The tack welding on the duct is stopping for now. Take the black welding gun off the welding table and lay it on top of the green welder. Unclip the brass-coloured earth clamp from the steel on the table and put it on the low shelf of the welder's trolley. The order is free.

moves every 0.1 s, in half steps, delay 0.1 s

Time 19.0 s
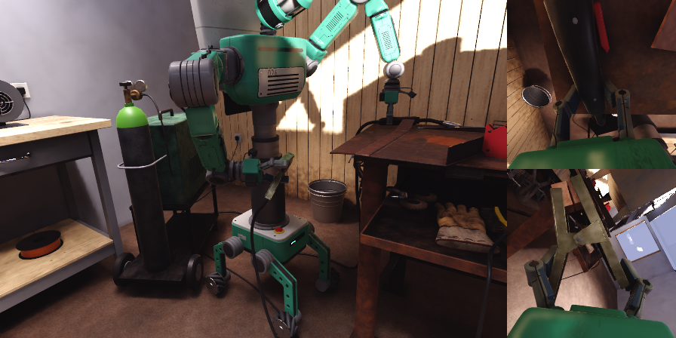C518 R524570471599505488495429430096e469499427 L647554581500600500464500407032e613422592

R521500556524484515500 L500424504
R521500558526482515500 L498414502
R523500560528482515500 L498414502
R523500560526482517500 L496418500500496500500e442468503
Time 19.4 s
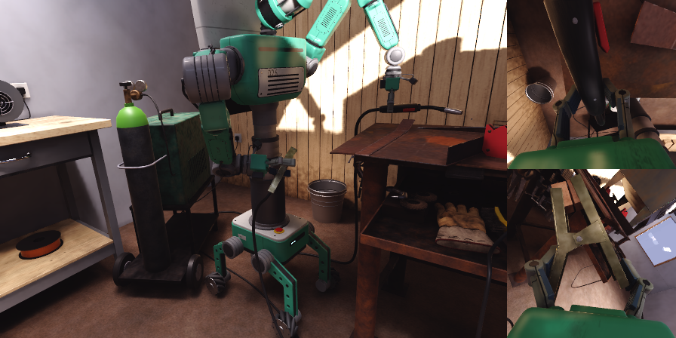C518 R529571483599517503512444418096e477497428 L647537581500600500464500407032e601412595

R521500558526482517500 L486420498500486500500e435472496
R521500556526484515500 L477424495500478498500e431474494
R521500558526484515500 L469436496500472498500e435482492
R521500558526482515500 L465450494498470500500e442490487
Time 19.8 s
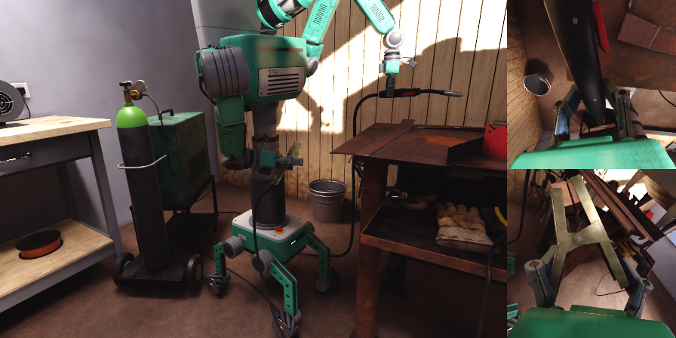C518 R534572495595525519528463411096e487495429 L642523580501600501479501402032e585406594

R521500558526482517500 L465462492498468500500e445496482
R521500558526482517500 L467466492498466500500
R521500558526482515500 L465468492498466500500
R521500554526484515500 L465468494500468500500
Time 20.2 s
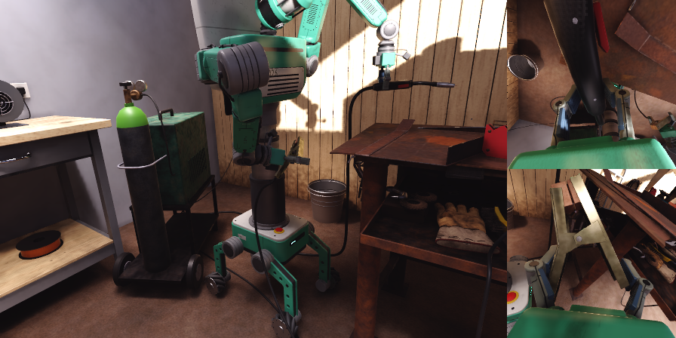C518 R540573508588530537543485411096e497493432 L635516578500600500505500400032e572405591

R516498546522486513500 L467468494500470500500e459498495
R513498537517488510500 L471472493498474500500e473494509
R507496523511494507500 L484480498498486500500e489496509
L494490503498496500500e502500504
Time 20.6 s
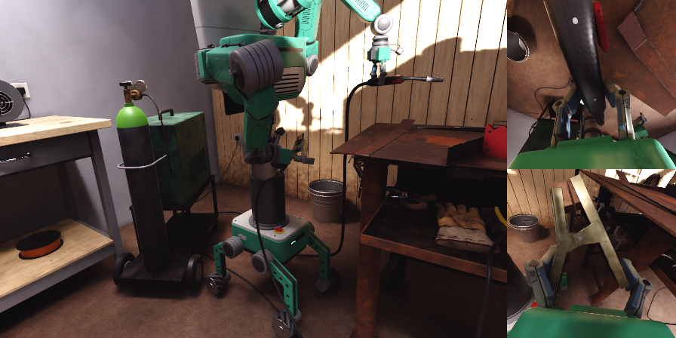C518 R543573516582531548551500414096e503493435 L629512577500600501523501403032e564404591

Le506502499
hold
hold
hold
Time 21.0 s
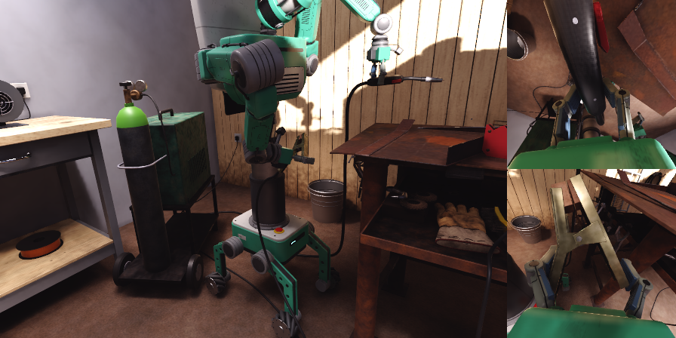C518 R543573516582531548551500414096e503492435 L629512577500600500523500403032e565404591

hold
R496496500
hold
R496496502
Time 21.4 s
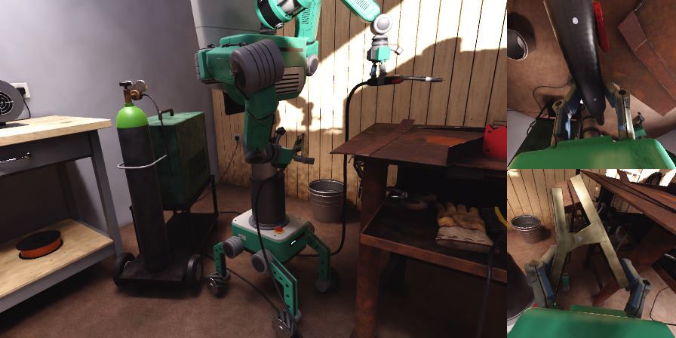C518 R543573515582531548551500414096e503492434 L629512577500600500523500403032e565404591

hold
hold
hold
hold
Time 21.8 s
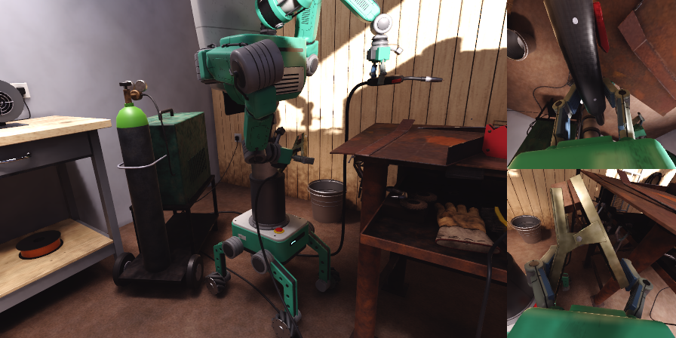C518 R542573516582531548551500414096e503493434 L629512577500600500523500403032e565404591

hold
B499502503
B495507512
B490515525
L501492510 B485524537
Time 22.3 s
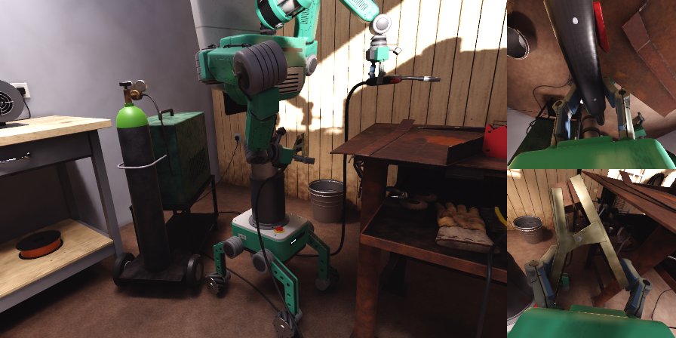C518 R544573519580530552554500416096e509493438 L629512584500600501527501404032e564404597

B480531549
B476537558
B473540566
B470542571
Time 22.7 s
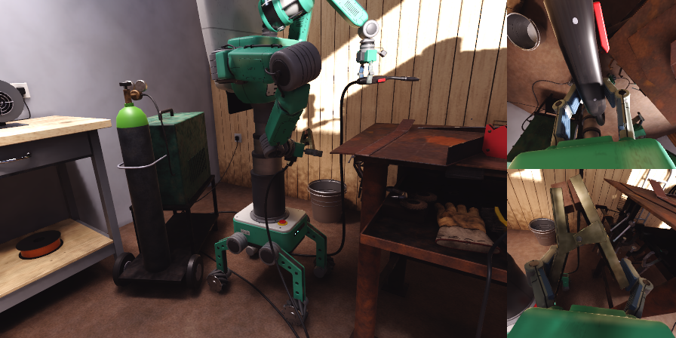C518 R556573546570531565568500427096e535492459 L628512624500600500543500410032e563404626

B469543574
B469543574
B470542572
B471540568
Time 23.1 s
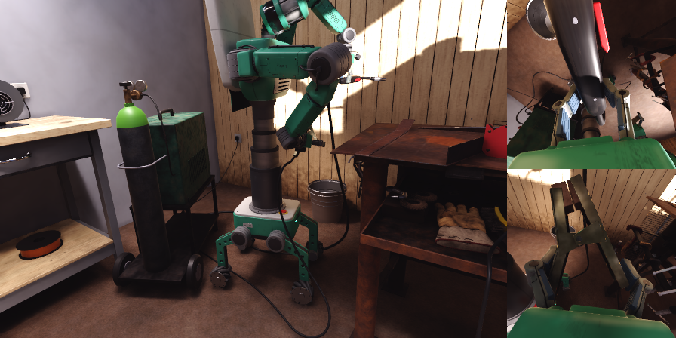C518 R563573581554531579583500444096e561492491 L616512673500600500562500422032e550404659

B475536560
B479531552
B484525542
B488518529
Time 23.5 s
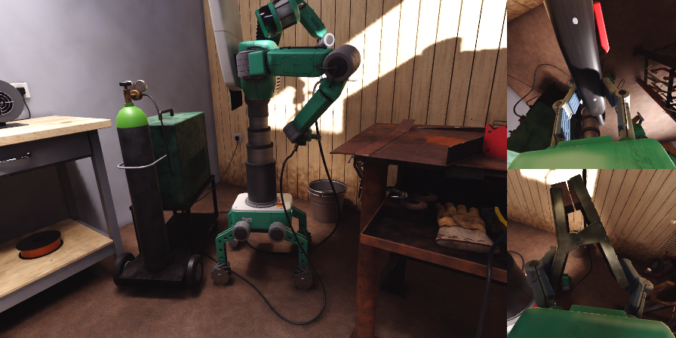C518 R563573607540531586591500458096e576493517 L600512707500600499574500433032e538404681

B494510516
hold
B501499504
B501498509
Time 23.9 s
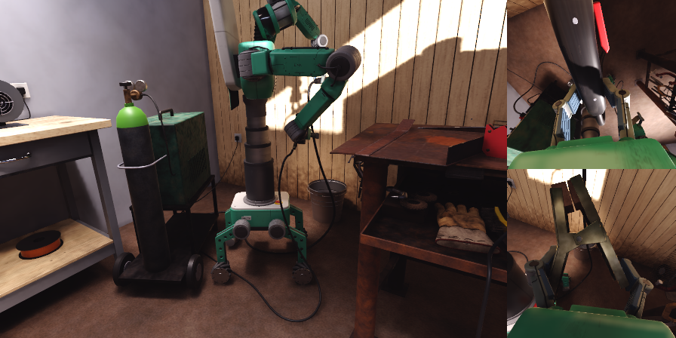C518 R562573611537531587592500461096e578493521 L596512711500600500576500435032e535404684

B502499515
B503500519
B504500524
B504499530
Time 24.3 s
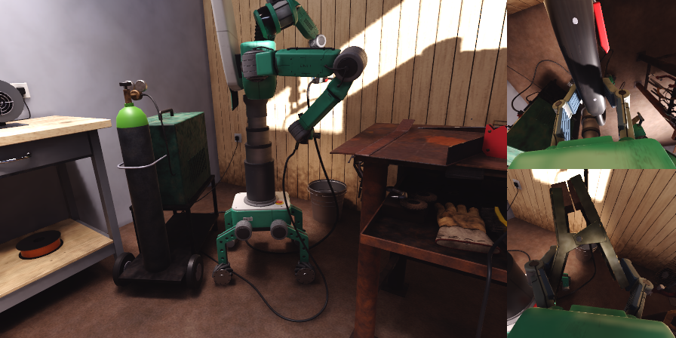C518 R565573614532531590594500466096e586493526 L593512716500600500580500440032e534404686

B505498535
B505497540
B506496544
B507496548
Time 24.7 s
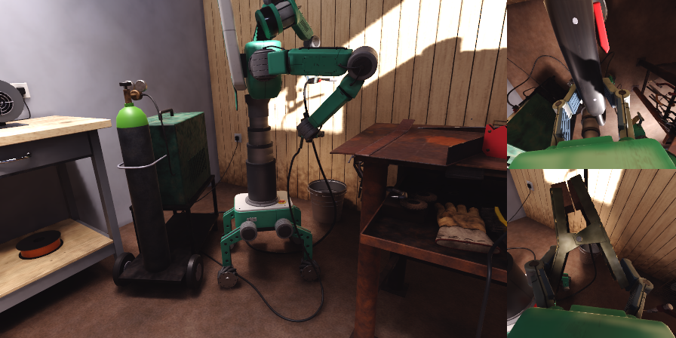C518 R570573621521531593598500478096e602493536 L585512726500600500587500450032e530404689

B508497553
B508497557
B508497561
B509497564
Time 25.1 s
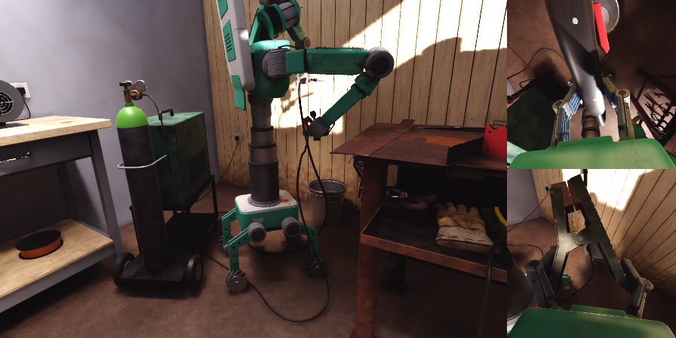C518 R576573631505531595600500495096e622492554 L572512737500600500594500466032e524404692

B509496567
B510496570
B510496573
B511496576
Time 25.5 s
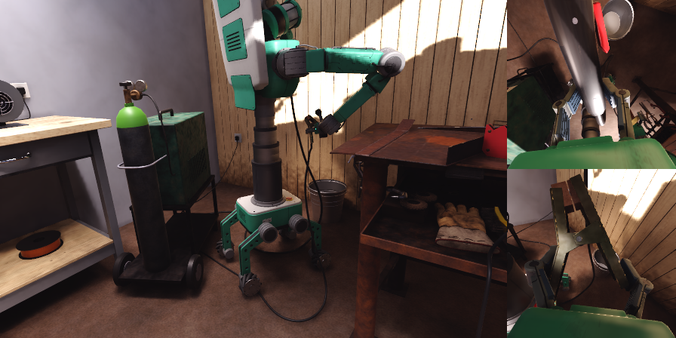C518 R580573646484531594599500517096e641492580 L554512749500600500599500487032e517404694

B511495578
B511495580
B511496582
B512496583
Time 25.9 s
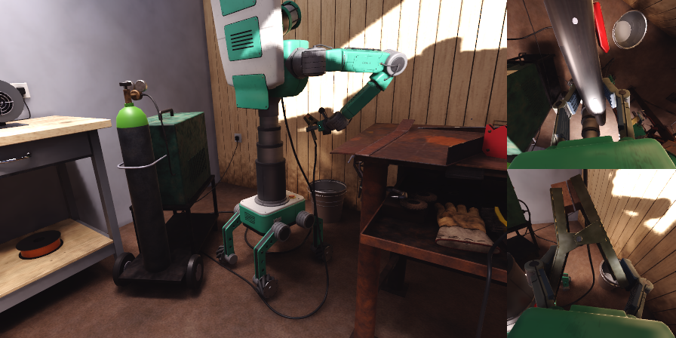C518 R581573663462531587591500540096e656492614 L530512756500600500599500512032e508404694

B512495583
B512495584
B512495585
B512496585
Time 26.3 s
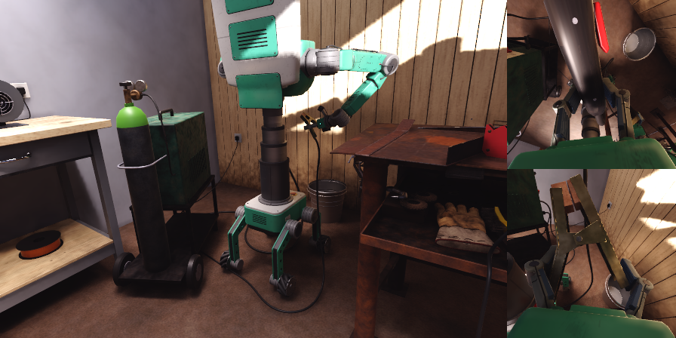C518 R577573681441531574578500563096e663493653 L505512758500600500593500537032e499404692

B512496585
B512496584
B511495582
B511495581
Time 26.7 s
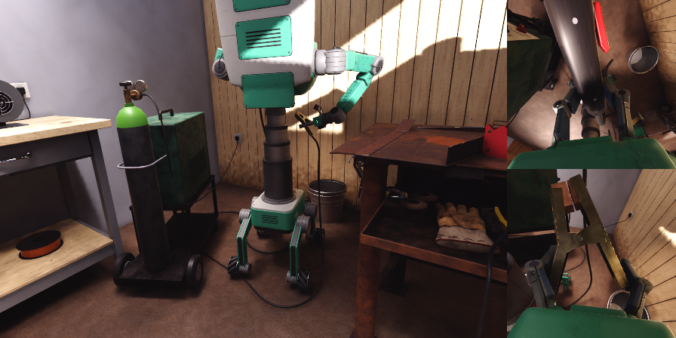C518 R569573697423531556559500581096e659493692 L479512753500600500580500560032e490404688

B511495580
B511496578
B511496576
B511496574
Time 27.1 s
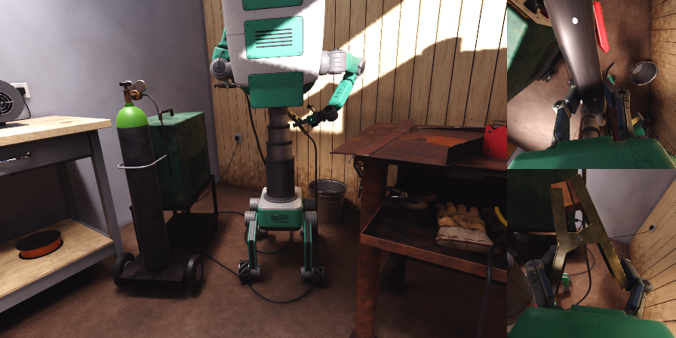C518 R558573710412531536538500592096e647493727 L457512742500600500564500577032e484404682

B510496570
B509496567
B509496564
L500492496500500502500 B508497561
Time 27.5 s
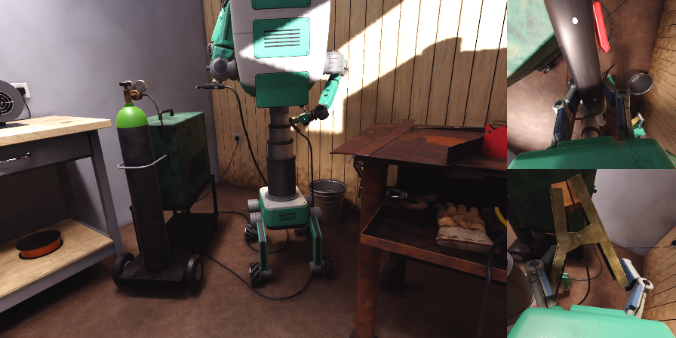C518 R546573718406531517518500598096e629493754 L441512729500600500546500589032e480404676

B508497556
B507497552
B507497549
B506497544
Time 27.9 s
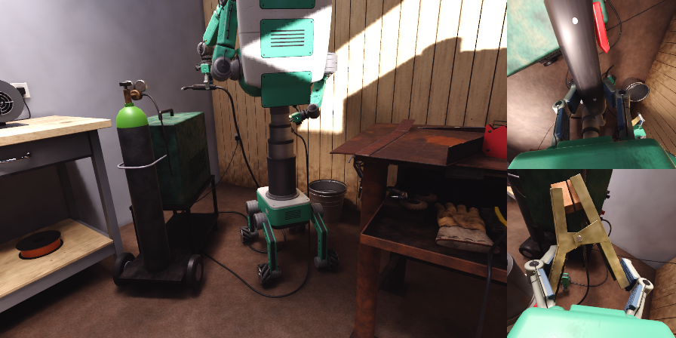C518 R536573723405531502502500600096e612493772 L430512716500600500531500595032e478404670

B505498539
B505498535
B504498530
B503498525
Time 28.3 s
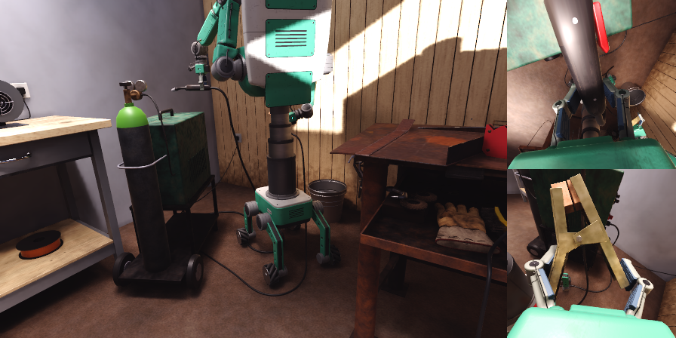C518 R528573725405531491491500600096e599493782 L424512707500600500520500598032e477404666

B503499520
B502499515
B501499509
hold
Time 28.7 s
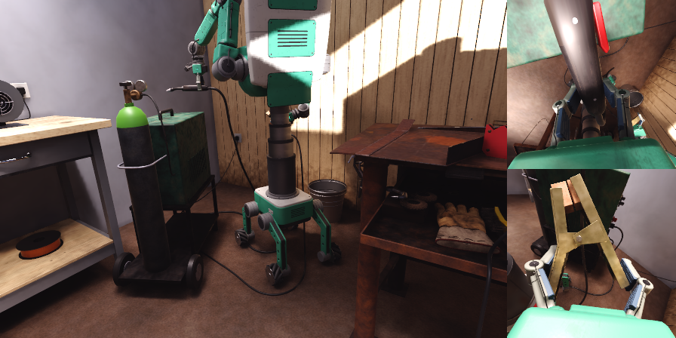C518 R525573726406531487486500599096e593493786 L422512703500600500515500599032e476404665

hold
hold
hold
R500498498500500500500
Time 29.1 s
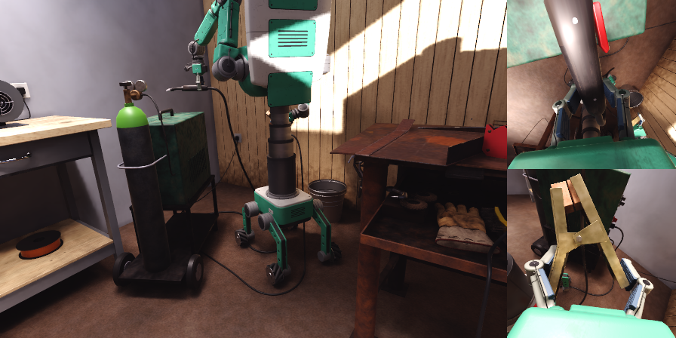C518 R525573726406531487486500599096e593493786 L422512703500600500515501599032e476404665

hold
hold
hold
hold
R523514505497510492500 L497496508500484500500e483502508
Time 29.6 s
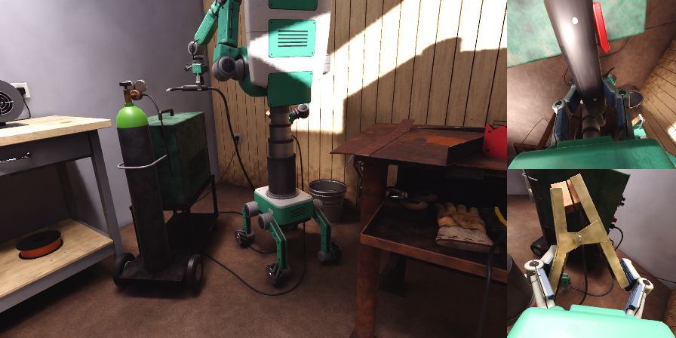C518 R525573726406530487486499599096e593493786 L422512703500600500515501599032e476404665

R544532515492522487500 L492500521500468500500e471504514
R555542520490528485500 L491502527502464502500e472508518
R559546521490530485500 L491502525502464502500e476508519
R561546519490530483500 L491500523502464502500e481512523
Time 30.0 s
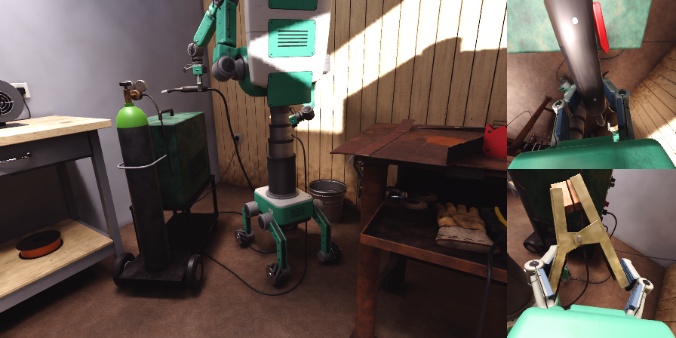C518 R536582731408539503506506600096e602501785 L420514709500600499489501599032e471405668

R559546519490532483500 L489500526502466502500e478512521
R559546521490532483500 L491502525502466502500e480512521
R559546521490530483500 L491502525502464500500e487514528
R559544519490530483500 L491500523502464500500e485514526
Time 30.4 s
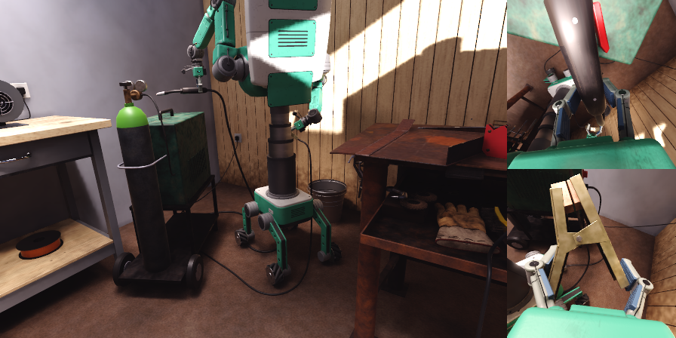C518 R549594736417551521531510595096e612508783 L418516715500600500462500592032e468407673

R555542518492528485500 L489500524502464502500e483514524
R544534513492522487500 L489502524502464502500e480512521
R531522510493516491500 L489502524500464502500e483516522
R517508504495510495500 L484500520500464502500e487516524
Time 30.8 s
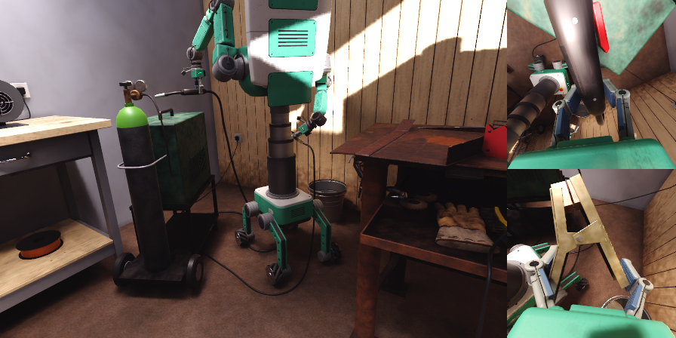C518 R559602739426560532548512587096e617512780 L415518721500600500437500578032e465409677

L483502512502464500500e480512519
R500496498500500500500 L478502505502464500500e480512517
L473502497502464502500e488516520
L471500495500462502500e495516523
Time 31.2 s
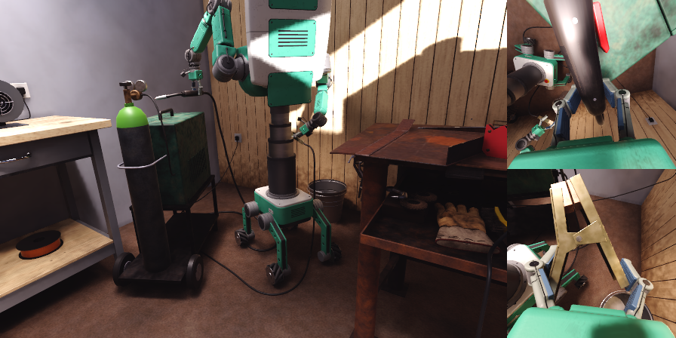C518 R560603740428560533549511586096e618512780 L411520723500600500418500557032e461412681

R500494496 L473500497500462502500
L471500497500464502500
L471500495500464502500
L471500495500464502500e477514513
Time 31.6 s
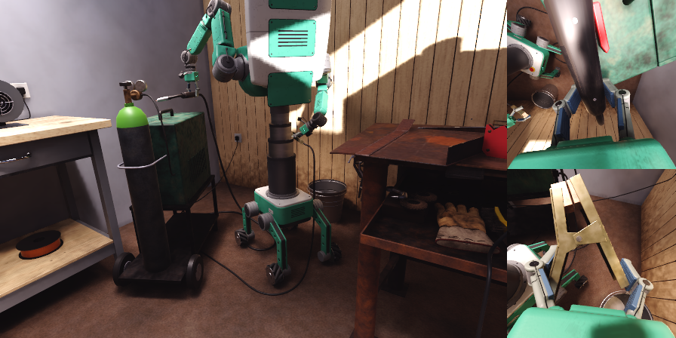C518 R560602739427560533549511586096e618512780 L405522723500600500405500531032e460415685

L471502495500464502500e471512508
L471502495500464502500
L473502495502464502500
L473512497500464502500
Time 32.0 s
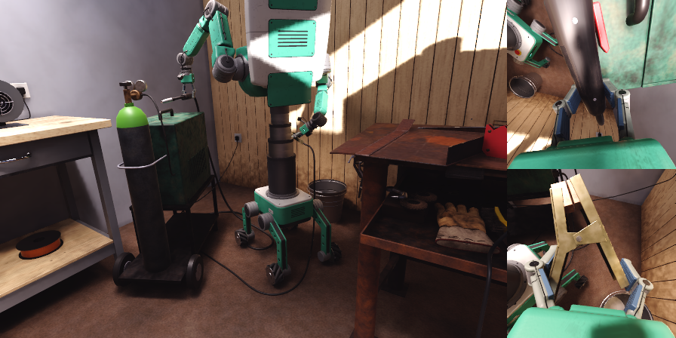C518 R560602739427560533549511586096e618512780 L398524723500600500400500504032e456417687

L475526497500466500500
L481548496500476500500
L489560495500488502500
L497556494
